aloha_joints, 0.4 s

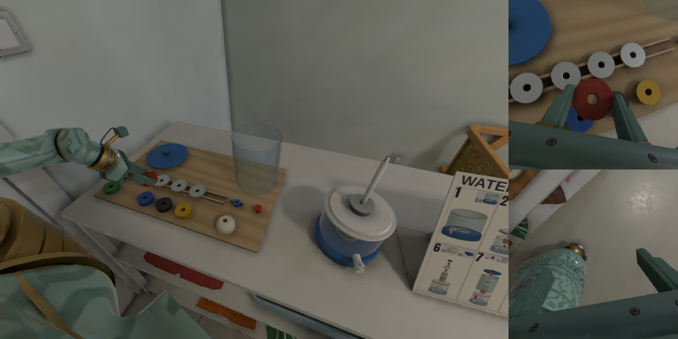R joints 21 79 -55 120 76 -72 74, 296 -386 736, 0 0 -100, -13 -99 0, 110. L joints 104 118 -113 104 -88 50 -53, 325 592 887, 54 -13 -83, -25 -97 -1, 50. Torso joints 296. Base. Head 36 42. Camera 150 50 1337, 60 44 -67, 59 -81 0
[1.807, 2.064, -1.976, 1.807, -1.539, 0.873, -0.922, 0.45, 0.373, 1.383, -0.966, 2.101, 1.321, -1.261, 1.286, 1.00, 0.296, 0.000, 0.000, 0.000, 0.632, 0.738]

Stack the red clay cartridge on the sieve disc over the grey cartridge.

[1.748, 1.944, -1.821, 2.066, -1.759, 0.917, -0.543, 0.36, 0.373, 1.383, -0.966, 2.100, 1.320, -1.259, 1.285, 1.00, 0.296, 0.000, 0.000, 0.000, 0.630, 0.739]
